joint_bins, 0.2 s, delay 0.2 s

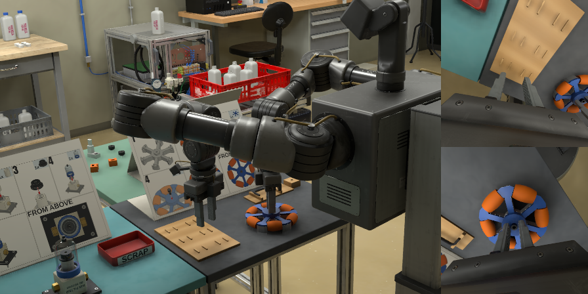R joints 97 -6 -108 99 -70 4 140, 425 30 888, 0 0 -100, -82 57 0, 19. L joints 106 40 -114 126 -72 2 5, 429 266 931, 0 0 -100, 20 -98 0, 37. Torso joints 732. Base. Camera -805 1187 1697, 73 -59 -34, -64 -77 -5

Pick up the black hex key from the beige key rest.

131 135 127 120 129 137 102 44 126 126 130 132 131 124 142 85 128 128 128 128
